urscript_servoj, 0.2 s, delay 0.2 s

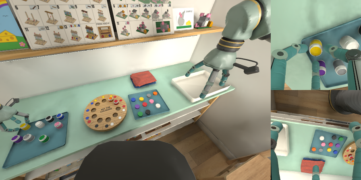R joints 110 56 -82 108 -126 141 91, 423 -305 1114, 0 0 -100, 0 100 0, 142, tips 0 -82 147, 71 41 147, -71 41 147. L joints 77 80 -92 60 -111 90 -104, 381 691 839, 0 0 -100, 53 -85 0, 42, tips 0 29 147, 25 -14 147, -25 -15 147. Torso joints 342. Base. Camera 107 0 1381, 72 -1 -69, -1 -100 0
servoj([1.9259, 0.9848, -1.4292, 1.8897, -2.1913, 2.4680, 1.5893]) # right
rq_move(0) # right
set_thumb([0.000, -0.082, 0.147]) # right
set_index([0.071, 0.041, 0.147]) # right
set_middle([-0.071, 0.041, 0.147]) # right
servoj([1.3356, 1.3880, -1.6007, 1.0557, -1.9428, 1.5708, -1.8197]) # left
rq_move(180) # left
set_thumb([0.000, 0.029, 0.147]) # left
set_index([0.025, -0.014, 0.147]) # left
set_middle([-0.025, -0.015, 0.147]) # left
set_torso([0.342])
set_base([0.000, 0.000, 0.0000])

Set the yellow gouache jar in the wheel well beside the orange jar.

servoj([1.2722, 1.3673, -1.5998, 1.0269, -1.8880, 1.4949, -1.8044]) # left
set_thumb([0.000, 0.030, 0.147]) # left
set_middle([-0.025, -0.014, 0.147]) # left
set_base([0.000, 0.000, -0.0001])
